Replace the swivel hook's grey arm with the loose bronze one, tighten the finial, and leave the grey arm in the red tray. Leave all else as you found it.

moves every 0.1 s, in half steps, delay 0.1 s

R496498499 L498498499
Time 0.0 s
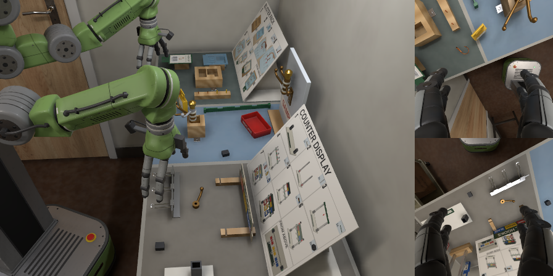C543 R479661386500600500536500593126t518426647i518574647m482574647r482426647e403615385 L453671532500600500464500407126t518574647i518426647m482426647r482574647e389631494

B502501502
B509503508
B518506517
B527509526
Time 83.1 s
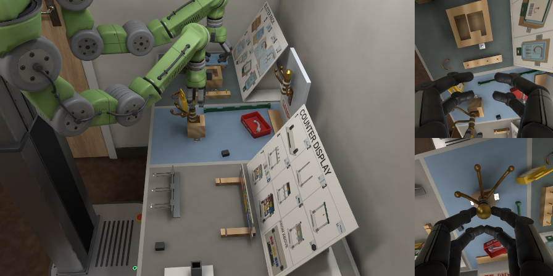C543 R495688490500600500524500597020t518482647i518519646m482506642r482495642e444649436 L511679549500600500599500484033t518524630i518476630m482476631r482524630e444639517

R487498483500618500500
R488498487500596500500
R490498493500568500500t500514495i500480492m500491496r500509496
R494498495500534500500t500505499i500493498m500497499r500503499
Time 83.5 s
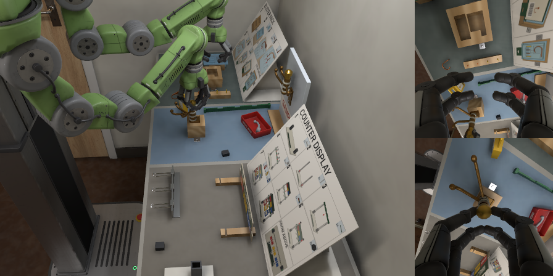C543 R492688487500600500587500549020t518482647i518519646m482506642r482495642e443653435 L511679549500600500599500484033t518524630i518476630m482476631r482524630e444639517

R499498496500504500500t500499500i500501500m500501500r500499500
R502498499500476500500t500499500i500501500m500501500r500499500
R504500501500452500500t500499500i500502500m500502500r500498500
R508498506500420500500t500498500i500502500m500502500r500498500
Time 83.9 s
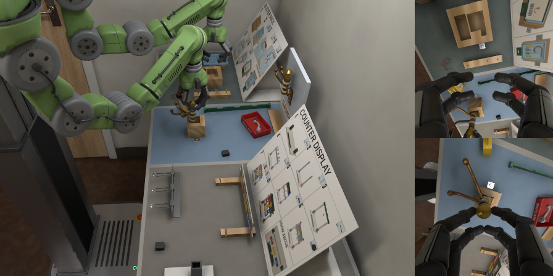C543 R492688487500600500591500541024t518480647i518521647m482507642r482493642e443653434 L511679549500600500599500484033t518524630i518476630m482476631r482524630e444639517

R509498510500396500500t500495500i500505500m500508501r500492501
R508498512500384500500i500504500m500511503r500489503
R504498513500382500500t500498499i500501499m500511503r500488503
R500496515502382499500i500499500m500509503r500491503
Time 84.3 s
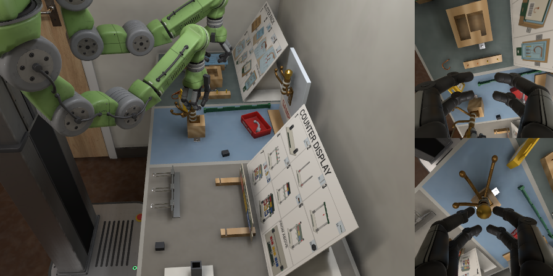C543 R494688489500600500543500590033t518476647i518525647m482514643r482486644e444650436 L511679549500600500599500484033t518524630i518476630m482476631r482524630e444639517

R496498516502382499500
R494498514500382500500r500497501
R489498514499382498500m500502500
R487498512502384499500
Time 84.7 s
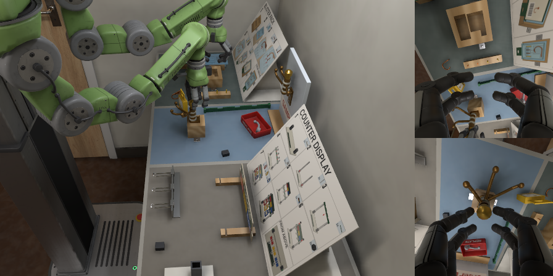C543 R494688493500600500458500591032t518476646i518524647m482522646r482478646e445646438 L511679549500600500599500484033t518524630i518476630m482476631r482524630e444639517

R484500509500382500500m500501500r500499500
R483498505500382500500
R480498502500382500500
R480498495500382500500
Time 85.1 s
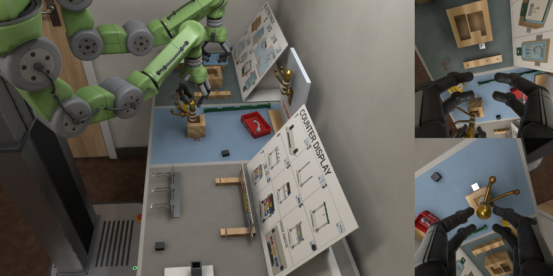C543 R492688496500600500403500526032t518476646i518524647m482524646r482477647e443643438 L511679549500600500599500484033t518524630i518476630m482476631r482524630e444639517

R481498493502384499500
R483498490502384499500
R484498488500382500500
R487500483499382498500
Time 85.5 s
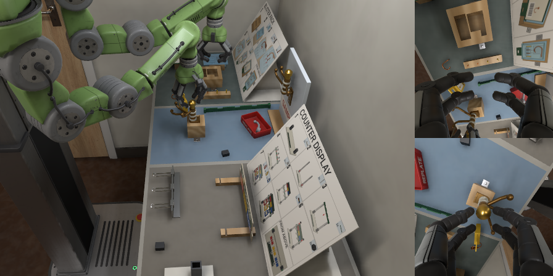C543 R487687494500600500425500434032t518476646i518524647m482524646r482476647e439640435 L511679549500600500599500484033t518524630i518476630m482476631r482524630e444639517

R491500482500382500500
R492498481500382500500
R496498480500382500500
R502500479500382500500
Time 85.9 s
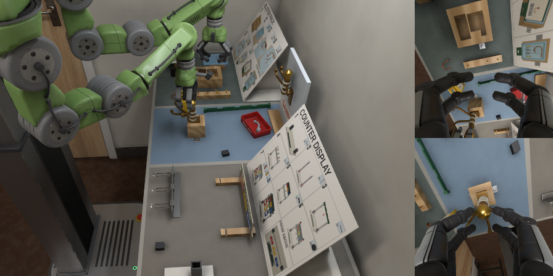C543 R486687492500600500491500400032t518476646i518524647m482524646r482476647e437638433 L511679549500600500599500484033t518524630i518476630m482476631r482524630e444639517

R505498482500386500500
R506498486500404500500
R505500490500428500500
R502498493500460500500
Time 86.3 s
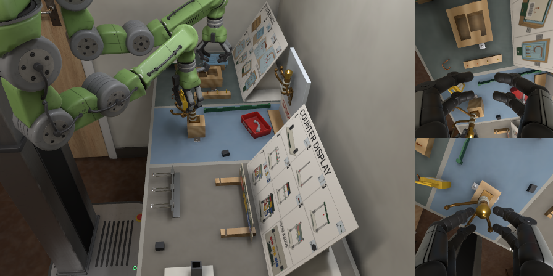C543 R487688488500600500566500425032t518476646i518524647m482524646r482476647e437634430 L511679549500600500599500484033t518524630i518476630m482476631r482524630e444639517

hold
R499498498499498498500
hold
Rt500502500i500497500m500498500r500503500
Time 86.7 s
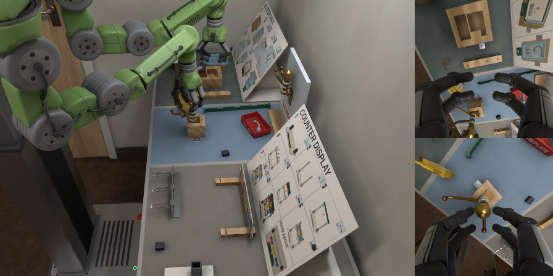C543 R488688488500600500578500438032t518476646i518524647m482524646r482476647e437633430 L511679549500600500599500484033t518524630i518476630m482476631r482524630e444639517

R498498499t500507500i500491500m500492500r500508500
R496498501i500495499m500495500r500505500
Rt500504499i500492497m500493498r500507498
Rt500509496i500484493m500487494r500514494
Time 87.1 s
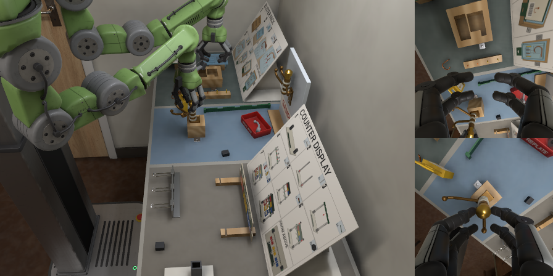C543 R488687488500600500578500438024t518480647i518520647m482519646r482482647e437633430 L511679549500600500599500484033t518524630i518476630m482476631r482524630e444639517

Rt500515493i500475489m500479490r500521490
R498498499502504499500m500483493
R496496501502518499500t500516494i500475490m500489496r500511496
R494496502500538500500
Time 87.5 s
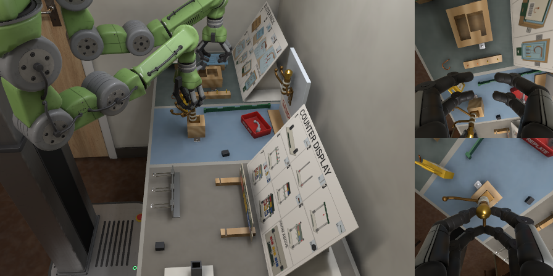C543 R487688488500600500578500437021t518481646i518518646m482506641r482494641e437634430 L511679549500600500599500484033t518524630i518476630m482476631r482524630e444639517

R492496507500572500500
R491498511500602500500t500517494r500510495
R492498515502616499500
R496498516502620499500
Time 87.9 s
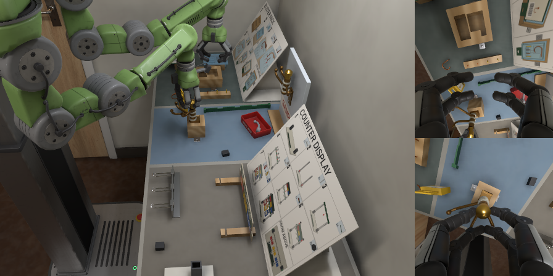C543 R486688490500600500539500408021t518481646i518518646m482506642r482495642e437636431 L511679549500600500599500484033t518524630i518476630m482476631r482524630e444639517

R500498515500622500500
R504498515500620500500
R508498514500620500500
R512498511500620500500
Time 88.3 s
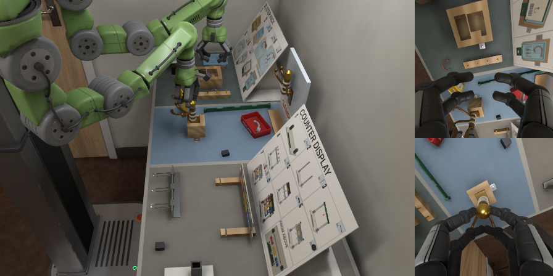C543 R487688494500600500443500418021t518481646i518518646m482506642r482495642e439640436 L511679549500600500599500484033t518524630i518476630m482476631r482524630e444639517

R514498506502622499500
R516498504502622499500
R516498499500620500500
R515498496500620500500
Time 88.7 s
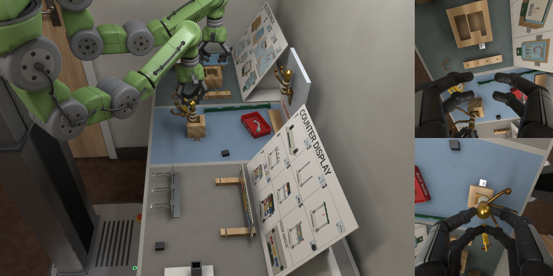C543 R490688496500600500402500482021t518481646i518518646m482506642r482495642e442643438 L511679549500600500599500484033t518524630i518476630m482476631r482524630e444639517

R516498491500620500500
R513498488500620500500
R510498485500620500500
R508498483500620500500
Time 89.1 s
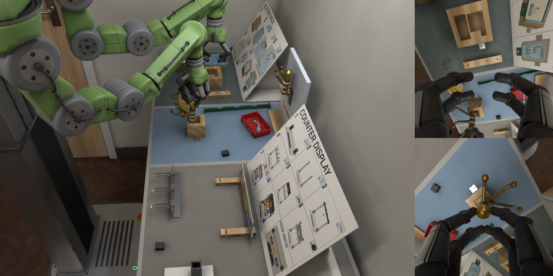C543 R493688495500600500424500565021t518481646i518518646m482506642r482495642e444646438 L511679549500600500599500484033t518524630i518476630m482476631r482524630e444639517

R505498480500620500500
R502498479500620500500
R496498480500620500500e497504490 Le502502501
R492498481500620500500
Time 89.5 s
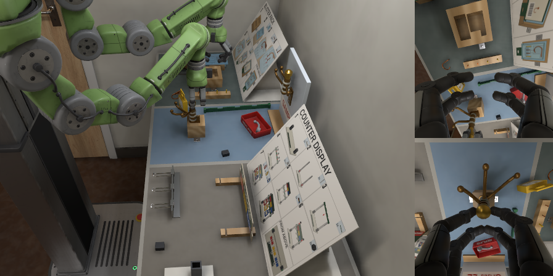C543 R495688491500600500503500600021t518481646i518518646m482506642r482495642e445650437 L511679549500600500599500484033t518524630i518476630m482476631r482524630e444639517

R488500481500620500500
R487498483500618500500
R486498487500596500500
R490498493500568500500t500513495i500481492m500492496r500508496
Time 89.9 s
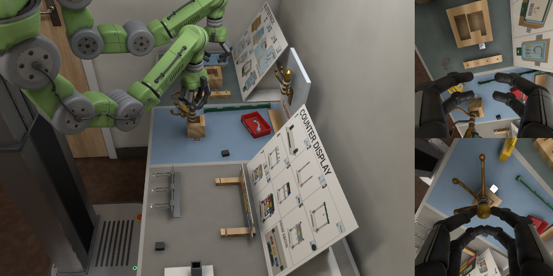C543 R493688488500600500579500561021t518481646i518518646m482506642r482495642e443652435 L511679549500600500599500484033t518524630i518476630m482476631r482524630e444639517

R494498495501534502500t500504499i500493498m500497499r500503499
R498498499500504500500t500499500i500501500m500501500r500499500
R502498499500476500500t500499500i500501500m500501500r500499500
R504500501500452500500t500498500i500501500m500502500r500498500
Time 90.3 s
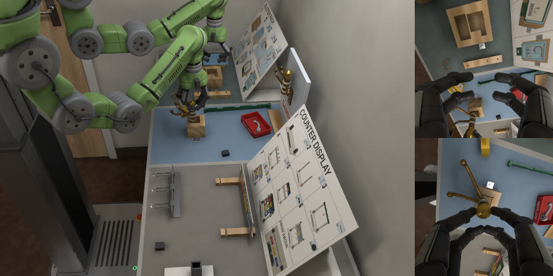C543 R492688487500600500594500535023t518480647i518519647m482507642r482494642e443653434 L511679549500600500599500484033t518524630i518476630m482476631r482524630e444639517

R507500504500420500500t500498500i500502500m500502500r500498500
R509498510500396500500t500496500i500504500m500507501r500493501
R508496512500384500500t500497500i500504500m500511503r500488503
R504498513500382500500t500499499i500502499m500511503r500488503
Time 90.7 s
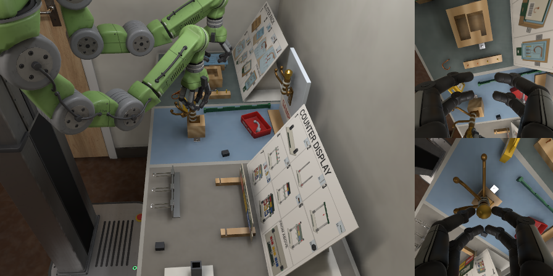C543 R494688489500600500553500585030t518476647i518523647m482512643r482489643e444650436 L511679549500600500599500484033t518524630i518476630m482476631r482524630e444639517

R500498515502382499500t500501500m500509503r500491503
R498498515502382499500m500506502r500494502
R494498514501382498500
R489498514499382498500
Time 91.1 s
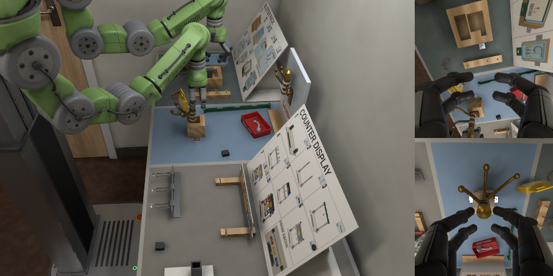C543 R495688492500600500469500595031t518477647i518524646m482522646r482478647e444646438 L511679549500600500599500484033t518524630i518476630m482476631r482524630e444639517

R487498512500382500500t500499500i500500501
R484498509500382500500m500501500r500499500
R481498506500384500500
R480498502500384500500
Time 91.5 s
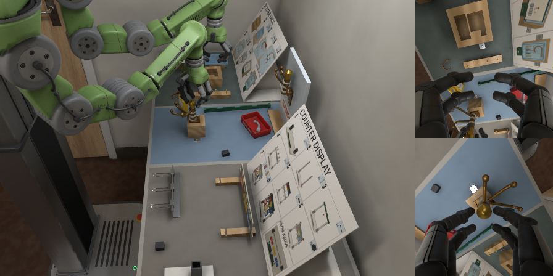C543 R492688495500600500407500537032t518476647i518524647m482524647r482476647e443643438 L511679549500600500599500484033t518524630i518476630m482476631r482524630e444639517

R480498497502382499500
R481500493502382499500
R482498489500382500500
R483498486499382498500
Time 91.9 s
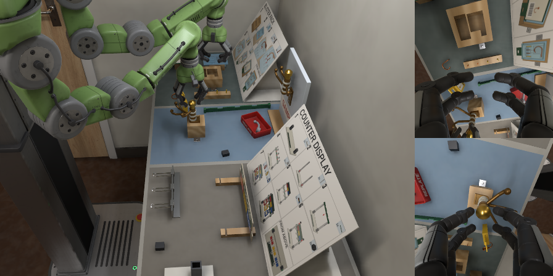C543 R489688495500600501407500463032t518476647i518524647m482524647r482476647e441642437 L511679549500600500599500484033t518524630i518476630m482476631r482524630e444639517

R487500485500382500500
R491500482500382500500
R494498481500382500500
R496498480499382498500
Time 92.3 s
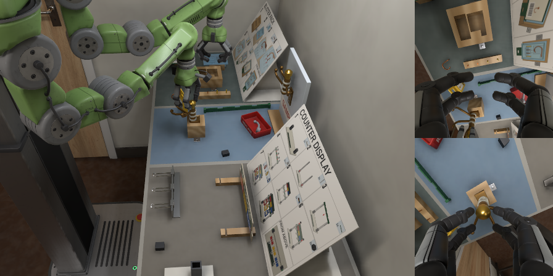C543 R486688492500600500480500402032t518476647i518524647m482524647r482476647e437639433 L511679549500600500599500484033t518524630i518476630m482476631r482524630e444639517

R501498481500382500500
R505498482500386500500
R508498485500404500500
R505500488500428500500
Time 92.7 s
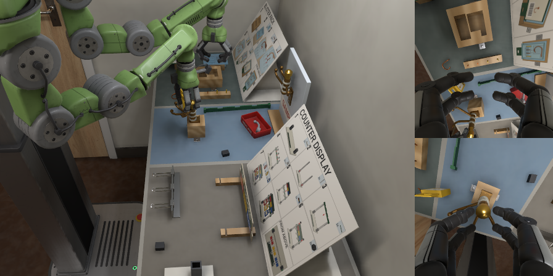C543 R487688489500600500552500415032t518476647i518524647m482524647r482476647e437636431 L511679549500600500599500484033t518524630i518476630m482476631r482524630e444639517

R502500493500460500500
hold
hold
hold
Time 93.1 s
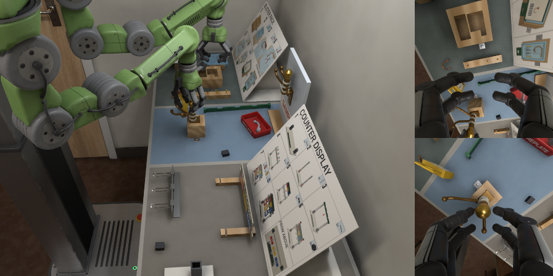C543 R488688488500600500578500437032t518476647i518524647m482524647r482476647e437634430 L511679549500600500599500484033t518524630i518476630m482476631r482524630e444639517

R498498499t500506500i500493500m500495500r500506500
R496496501t500511500i500489500m500489500r500511500
Rt500509497i500486495m500487496r500514496
Rt500521490i500469484m500471485r500529485
Rt500532480i500454468m500460472r500540471
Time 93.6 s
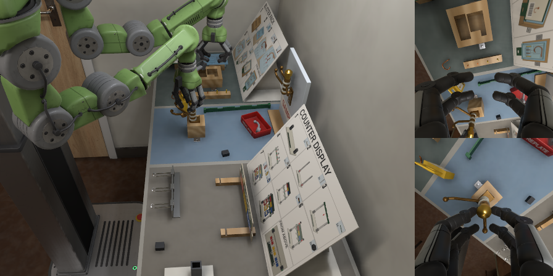C543 R487688488500600500578500437022t518481647i518519647m482512644r482488645e437634430 L511679549500600500599500484033t518524630i518476630m482476631r482524630e444639517

Rt500535479i500453467m500467476r500533475
Rt500537478i500451465m500467476r500533476
R498496499499504498500
R496496501499518498500
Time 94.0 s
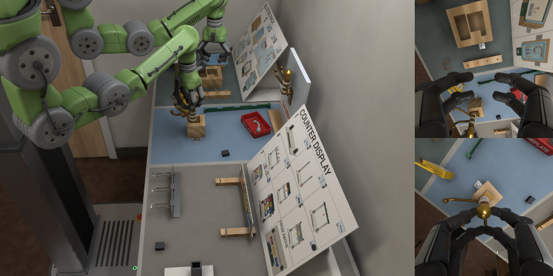C543 R487688488500600500577500437019t518483646i518518646m482505640r482495640e437634430 L511679549500600500599500484033t518524630i518476630m482476631r482524630e444639517

R494496502502536499500m500467476r500533475
R492496507502570499500
R491496511500600500500
R492496515500614500500
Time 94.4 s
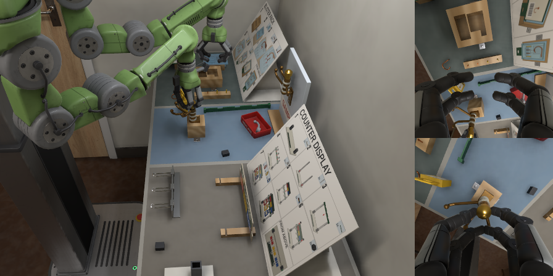C543 R487688489500600500556500417019t518483646i518518646m482505640r482495641e437636431 L511679549500600500599500484033t518524630i518476630m482476631r482524630e444639517

R496496516502616499500
R500496515502616499500
R502496514500618500500
R506496513500618500500
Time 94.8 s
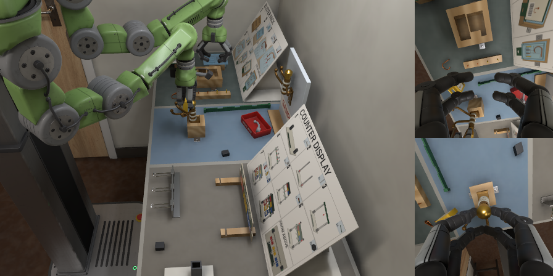C543 R486688493500600500475500403019t518483646i518518646m482505640r482495641e438640434 L511679549500600500599500484033t518524630i518476630m482476631r482524630e444639517

R509496510499616498500
R512496507499616498500
R514496504500616500500
R515496502500618500500
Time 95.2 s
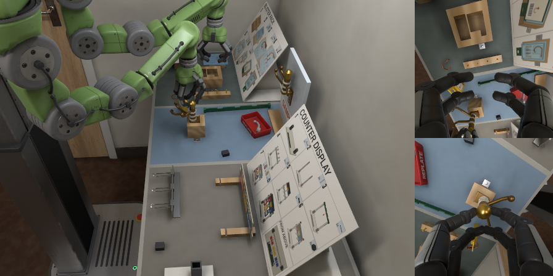C543 R488688495500600500410500456019t518483646i518518646m482505640r482495641e440642437 L511679549500600500599500484033t518524630i518476630m482476631r482524630e444639517

R516496497500618500500
R515496494500616500500
R514496490500616500500
R511496486500618500500
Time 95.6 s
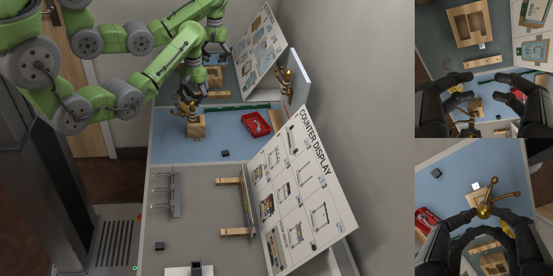C543 R492688495500600500408500540019t518483646i518518646m482505640r482495641e443645438 L511679549500600500599500484033t518524630i518476630m482476631r482524630e444639517

R508496485500616500500
R506496484500602500500
R504496484500586500500
R500496487500572500500
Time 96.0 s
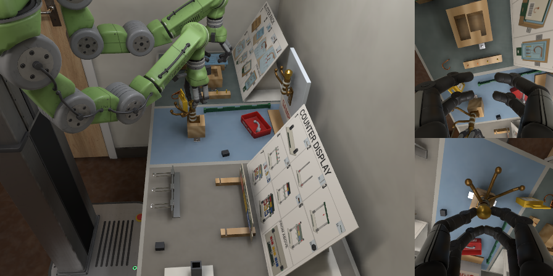C543 R495688493500600500467500594019t517483646i518518646m482505640r482495641e445648438 L511679549500600500599500484033t518524630i518476630m482476631r482524630e444639517

R499496488500560500500
R497496490500548500500
R497498490500542500500i499450464
R498498492500538500500e501494498 Le502502501
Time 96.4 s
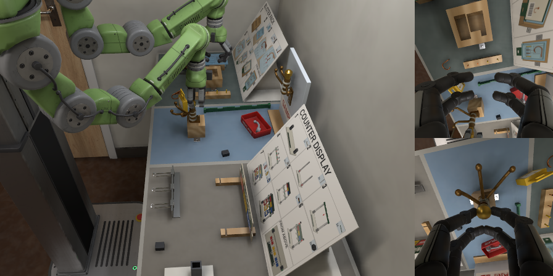C543 R495688491500600500512500599019t517483646i518518646m482505640r482495641e445650437 L511679549500600500599500484033t518524630i518476630m482476631r482524630e444639517

R498496492500534500500
R498496492500530500500t502536479i499451465
R498496492500528500500i499450465
R496496495500524500500i499450465
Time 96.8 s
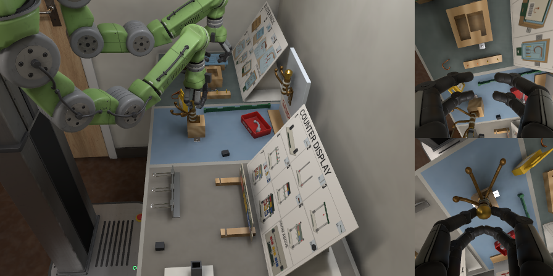C543 R494688490500600500536500593019t517483646i518518646m482505640r482495641e444650436 L511679549500600500599500484033t518524630i518476630m482476631r482524630e444639517

R496496495500520500500i498450464
Ri498450464
Ri498451465
Ri498451465
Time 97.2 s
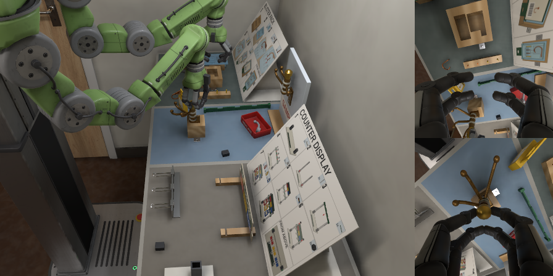C543 R494688489500600500548500588019t516483646i518518646m482505640r482495641e444651436 L511679549500600500599500484033t518524630i518476630m482476631r482524630e444639517

Ri498451465
Ri498450465
Ri498450465
Rt502519491i498471486m500481489r500519489
Rt500501500i500499500m500499500r500501500
Rt500499500i500501500m500501500r500499500
Rt500499500i500501500
Rt500499499i500501499m500501499r500499499
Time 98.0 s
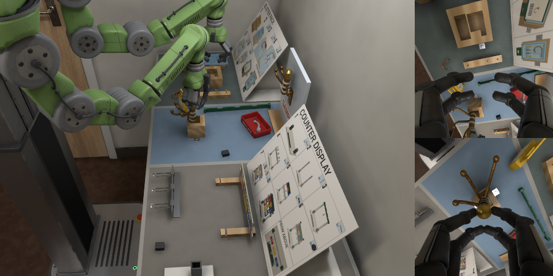C543 R494688489500600500548500588023t516481646i518520647m482506642r482493642e444650436 L511679549500600500599500484033t518524630i518476630m482476631r482524630e444639517

Rt500498500i500501500m500502500r500499500
Rt501492500i500506500m500512503r500487503
Rt502493501i500507500m500515504r500485504
Ri500504500m500515504r500485504
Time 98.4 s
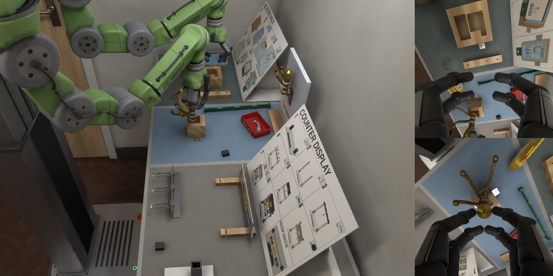C543 R494688489500600500549500587029t516478646i518523647m482510642r482490642e444650436 L511679549500600500599500484033t518524630i518476630m482476631r482524630e444639517

Rm500510503r500491503
R499488498r500494501
R499470498m500503501
R503454480r500498500
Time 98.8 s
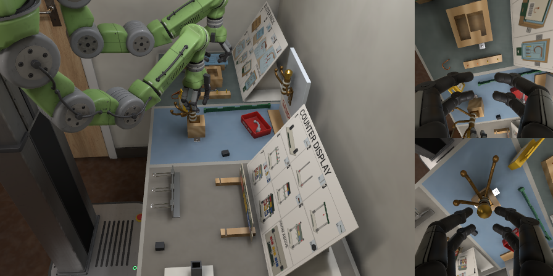C543 R494686489500600500549500587038t518473647i518527647m482526646r482474646e444649436 L511679549500600500599500484033t518524630i518476630m482476631r482524630e444639517

R508444450
R515454416
R518476391
R522494377t500495500i500505500m500506500r500494500
